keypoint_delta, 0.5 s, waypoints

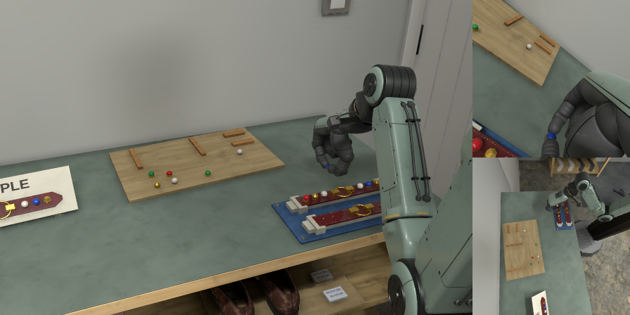R 198 489 844, 0 100 1, -35 -1 94, 0, tips 22 41 129, 24 68 131, 8 52 85, -13 49 75. Base. Camera 1393, 0 48 88, 100 1 0

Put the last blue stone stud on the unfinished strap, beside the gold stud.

R590509441499499503502499494t500502499i500498499m500500500r500500500 B500500500
